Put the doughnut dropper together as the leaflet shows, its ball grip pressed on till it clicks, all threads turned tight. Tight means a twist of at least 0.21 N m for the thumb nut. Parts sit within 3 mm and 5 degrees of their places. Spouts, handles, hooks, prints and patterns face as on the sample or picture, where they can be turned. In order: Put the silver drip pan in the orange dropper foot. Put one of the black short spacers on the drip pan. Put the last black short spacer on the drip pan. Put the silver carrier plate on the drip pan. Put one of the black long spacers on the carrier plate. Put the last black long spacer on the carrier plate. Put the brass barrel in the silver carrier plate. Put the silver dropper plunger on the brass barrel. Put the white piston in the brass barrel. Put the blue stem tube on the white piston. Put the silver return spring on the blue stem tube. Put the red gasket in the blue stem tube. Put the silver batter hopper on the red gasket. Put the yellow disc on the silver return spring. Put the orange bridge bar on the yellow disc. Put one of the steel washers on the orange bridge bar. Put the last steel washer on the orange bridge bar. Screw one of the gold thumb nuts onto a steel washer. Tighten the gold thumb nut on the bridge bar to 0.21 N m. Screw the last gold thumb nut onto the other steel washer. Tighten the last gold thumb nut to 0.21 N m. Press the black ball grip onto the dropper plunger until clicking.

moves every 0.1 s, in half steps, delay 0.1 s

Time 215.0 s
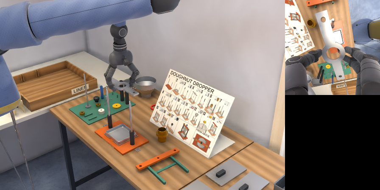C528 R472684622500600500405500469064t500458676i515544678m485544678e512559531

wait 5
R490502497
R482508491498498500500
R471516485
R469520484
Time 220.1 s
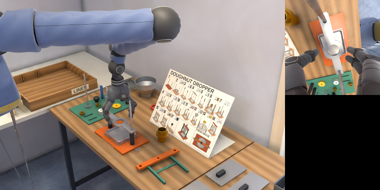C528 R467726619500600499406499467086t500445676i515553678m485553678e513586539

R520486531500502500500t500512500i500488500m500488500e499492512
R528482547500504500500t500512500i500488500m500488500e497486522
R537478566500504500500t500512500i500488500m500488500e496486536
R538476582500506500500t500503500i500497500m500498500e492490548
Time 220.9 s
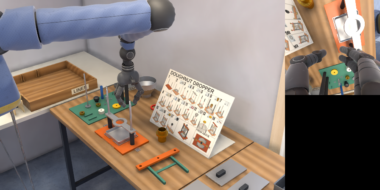C528 R478719647498600499404498473039t500469676i515531678m485532677e510582556

R479480601502508500500t500507499i500494499m500495499e472504582
R479480601502508500500t500494502i500503501m500502501e470502582
R477484599500506500500t500496501
R477480601500506500500
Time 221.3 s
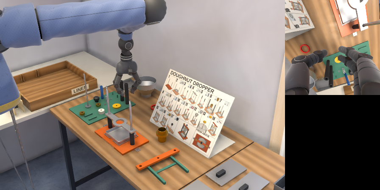C528 R475716668497600499402497479034t500472676i515528678m485528677e504581574

R475478601502508500500
R473486600502508500500
R475490599502508500500
R473494596500506500500e444512587
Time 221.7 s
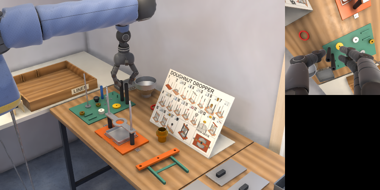C528 R470712690496600500401496484039t500468676i515530678m485530678e495583592

R474504581500506500500e448516577
R477510565502506498500e455516558
R484510543e470520540
R489504525502502500500e481516523
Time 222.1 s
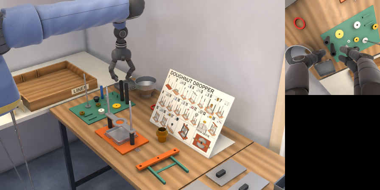C528 R466714707496600499401496489039t500468676i515531678m485530678e484585607

R492506508e491516512
hold
hold
hold
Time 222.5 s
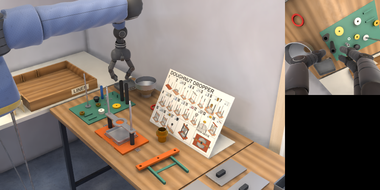C528 R465715709496600500401496489039t500468676i515531678m485530678e482587610

hold
hold
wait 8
R498504498t500504500i500495500m500496500
R498514498
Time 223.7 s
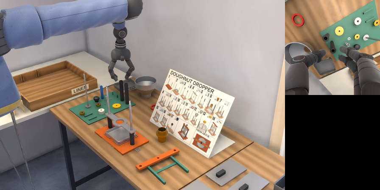C528 R465715709496600500401496489039t500468676i515531678m485530678e482587610

R498530500t500504500i500495500m500496500
R496540500
R498544500t500509497i500494498m500494498
R498540500t500502500i500498500m500498500
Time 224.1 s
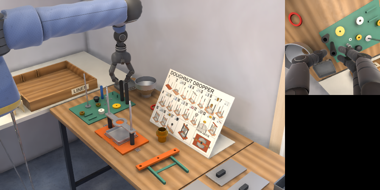C528 R465721708496600500401496489031t500473676i515526678m485526678e481591611

R496532500t500507498i500494498m500495499
R496518500t500496502i500502501m500502501
R498506500t500497501
hold
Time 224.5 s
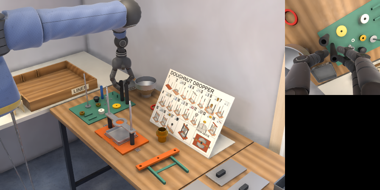C528 R465728709496600500401496489021t500478675i515521677m485522677e480596611

hold
hold
Rt500503500i500496500m500497500
Rt500504500i500495500m500496500
hold
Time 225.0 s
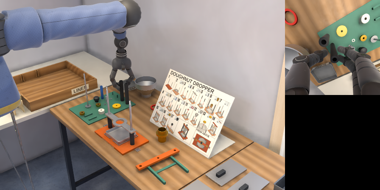C528 R466729709496600500401496489025t500475676i515523678m485523678e480596611

Rt500504500i500495500m500496500
Rt500504500i500495500m500496500
Rt500504500i500495500m500496500
Rt500504500i500495500m500496500
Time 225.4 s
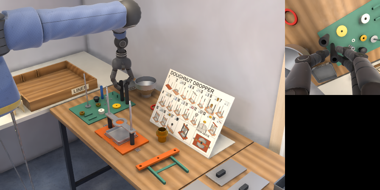C528 R465729709496600500401496489015t500480676i515517678m485519678e480596611

Rt500504500i500495500m500496500
Rt500499500i500499500m500496500
Rt500506497i500495497m500496498
Rt500514494i500489495m500490496
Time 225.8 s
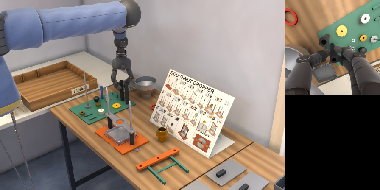C528 R465729709496600500401496489011t500481677i515514679m485516678e480596611

Rt500521490i500485493m500486494
Rt500520491
Ri500485494m500486494
Rt500518492
hold
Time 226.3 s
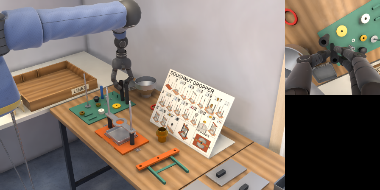C528 R465729709496600500401496489007t500484675i515513677m485515677e480596611

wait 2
R496496500
R496488500
R496476498
R496454496
R496436492
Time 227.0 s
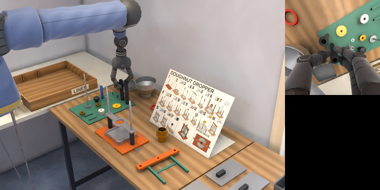C528 R465727709496600500401496489007t500484675i515513677m485515677e481595611

R489422475e521450481
R484418453
R483418435
R484424423
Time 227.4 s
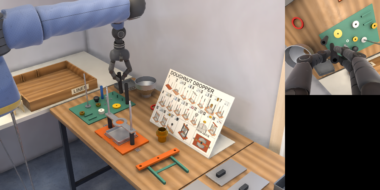C528 R463712703496600501401496489007t500484675i515513677m485515677e486584605

R482430417
R484432417498500500500e533440440
R482434417e523422447
R482432415e525430439
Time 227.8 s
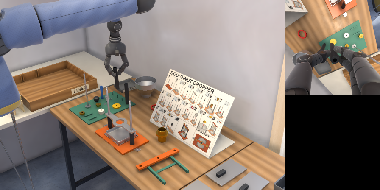C528 R460697686497600501401497489007t500484675i515513677m485515677e495573590

R482436413e527452433
R484436413e528462426
R484434413e524464429
R482434413e520462429
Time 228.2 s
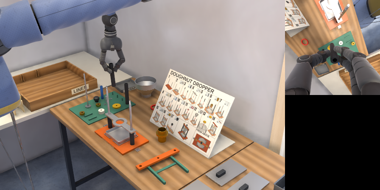C528 R457683668497600501401497489007t500484675i515513677m485515677e501560575

R482438415e518464429
R484440417e514462429
R486448427e503442440
R489458438e497442450
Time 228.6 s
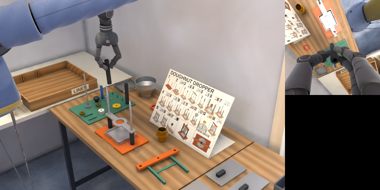C528 R454670650497600501401497489007t500484675i515513677m485515677e505551560

R492472456e498466464
R493484474
R495492488
hold
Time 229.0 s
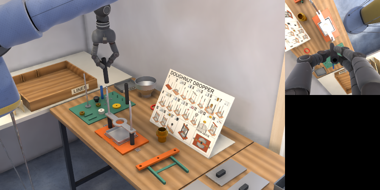C528 R452664640496600501401496489007t500484675i515513677m485515677e504542551

hold
hold
hold
hold
hold
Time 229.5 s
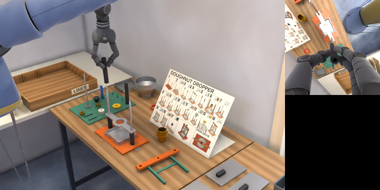C528 R452664640496600500401496489007t500484675i515513677m485515677e504542551

Rm500485493
hold
hold
hold
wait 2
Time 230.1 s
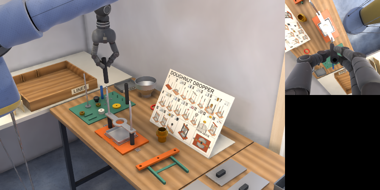C528 R452664640496600500401496489007t500484675i515513677m485515677e504542551

R498502492498500502500
R499506484498500504500
R501514484
R499520490
R498526496
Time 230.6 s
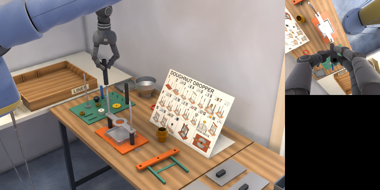C528 R453665637494600500401494489007t500484675i515513677m485515677e505544549

R496530500
R496544502
R496560500e509540510
R496580498e509554516
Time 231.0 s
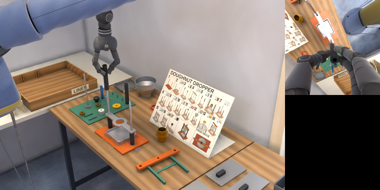C528 R453673637494600499401494489007t500484675i515513677m485515677e507549550

R498594500e511564515
R498598500e511568513
R496590500e509564512
R496570500e506552508
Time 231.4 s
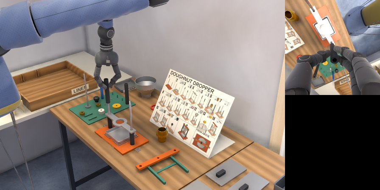C528 R453693637494600499401494489007t500484675i515513677m485515677e508561555

R496550500e506538502
R496532500e504526500
R496522500e504516498
hold
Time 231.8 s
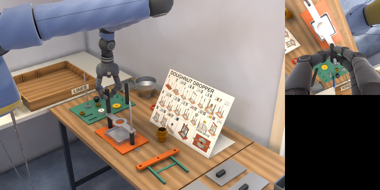C528 R453705637494600499401494489007t500484675i515513677m485515677e509570557

R498500500
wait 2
Rt500513495i500489496m500489496
Rt500505499i500496499m500496499
Rt500499500i500501500m500501500
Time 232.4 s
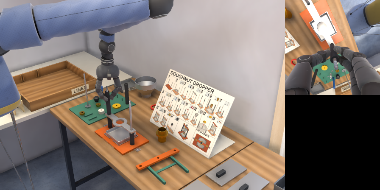C528 R453707637494600499401494489007t500484676i515513678m485515677e509570558

Rt500498500i500502500m500502500
Rt500497499i500503499m500503499
Rt500496499i500504499m500504499
Rt500487500i500516500m500514500
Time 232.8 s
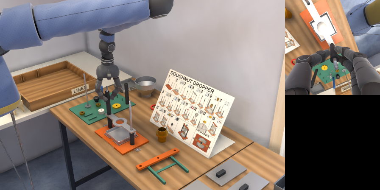C528 R453707637494600499401494489013t500481676i515516678m485518677e509570558

Rt500488501i500518500
Ri500512501m500509501
hold
Ri500500501m500501501
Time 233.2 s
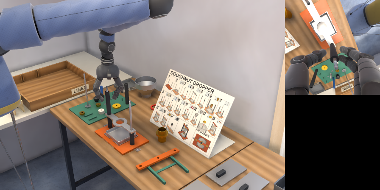C528 R453707637494600499401494489040t500468676i515531678m485531678e509570558

Ri500499500
Rt500499500
hold
R496496500
R496488500
R498476500
R500458502
R500446504
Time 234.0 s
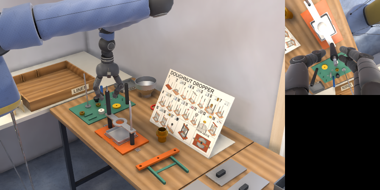C528 R453704637494600500401494489040t500468676i515531678m485531678e509569557

R495450516
R490466533
R495488558e484494547
R506506580e483506557
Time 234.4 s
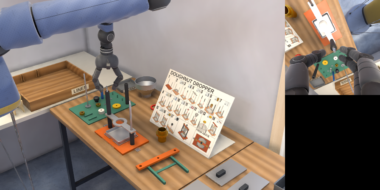C528 R452695642494600500401494489040t500468676i515531678m485531678e508564558

R517520591e481518563
R525528595e479524565
R531532595e477528565
R533534594502500498500e473530567
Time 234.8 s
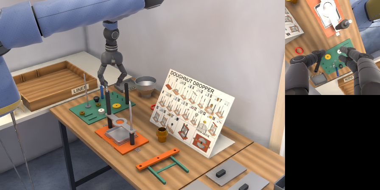C528 R457700661494600499401494489040t500468676i515531678m485531678e503566572

R535534594e471534568
R535534594504502496500e469530566
R535534592
R533534588
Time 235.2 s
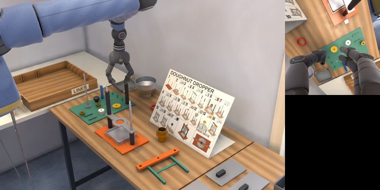C528 R466708681495600499401495490040t500468676i515531678m485531678e497572587

R530528579
R523522563
R516514543
R509506526
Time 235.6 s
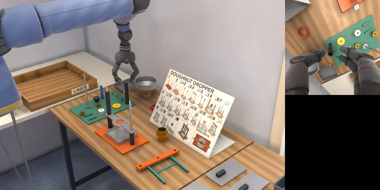C528 R472714697495600499401495490040t500468676i515531678m485531678e489578600

R503502512
hold
hold
hold
hold
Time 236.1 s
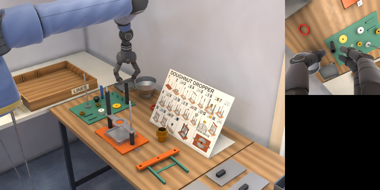C528 R473715699495600500401496490040t500468676i515531678m485531678e488580602

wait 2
R496506500t500504500i500495500m500495500
R496514500
R498528500t500504500i500495500m500495500
R498540502i500499500
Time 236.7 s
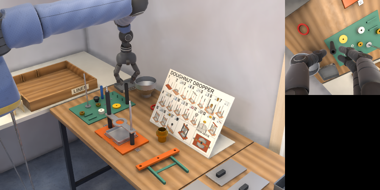C528 R473718699495600500401495490033t500471676i515527678m485527678e488581603

R498544502t500508498i500494498m500493498e489528519
R496542500t500502500i500498500m500498500e489528515
R496530500t500507498i500494498m500494498
R496518498t500497501i500502501m500503501
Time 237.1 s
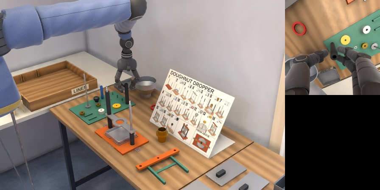C528 R473727699495600500401495490024t500476675i515523677m485522677e486586605

R498506498i500502501
hold
hold
hold
Rt500504500i500495500m500495500
